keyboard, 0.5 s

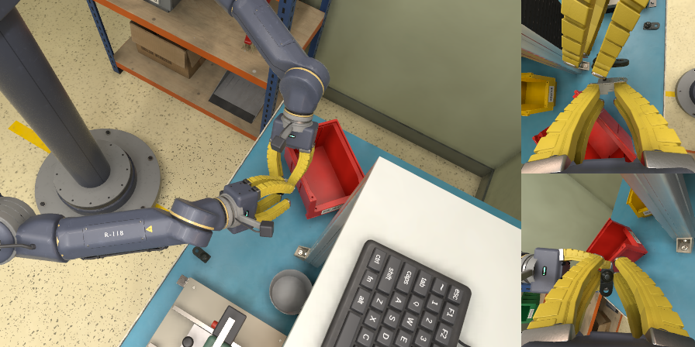R 116 831 336, 79 42 44, -10 81 -58, 18. L 122 872 381, -8 82 -57, -92 15 35, 16. Camera 1012, 7 91 41, 100 -8 0

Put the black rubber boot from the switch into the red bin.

R> a10 r15 s18 x17 L> x16
